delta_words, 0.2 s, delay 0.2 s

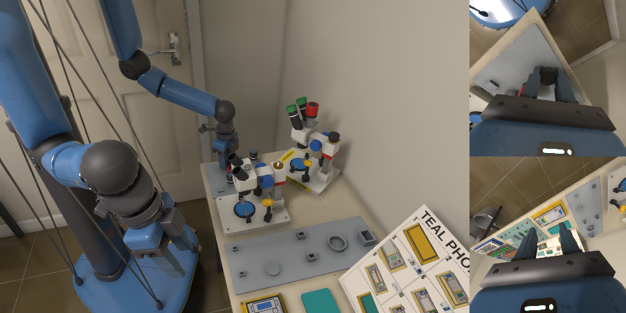R -105 502 311, 32 95 -5, 14 0 99, 44. L -42 778 877, 0 100 0, 53 0 85, 32. Base. Camera 801, -1 65 76, 100 1 0

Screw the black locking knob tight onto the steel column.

R right 0 L right 2 up 22 away 1 ccw 3 close 31 B500500500
